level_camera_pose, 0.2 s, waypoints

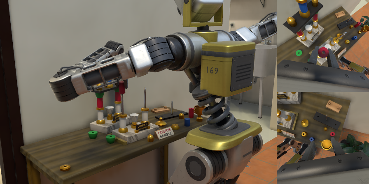R 294 325 1520, -40 91 14, 33 0 94, 50. L -74 284 1291, 10 80 59, 99 0 -16, 27. Base. Camera 532, 0 24 97, 100 1 0
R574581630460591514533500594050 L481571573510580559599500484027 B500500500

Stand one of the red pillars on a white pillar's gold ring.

L481575573510580559599500484000
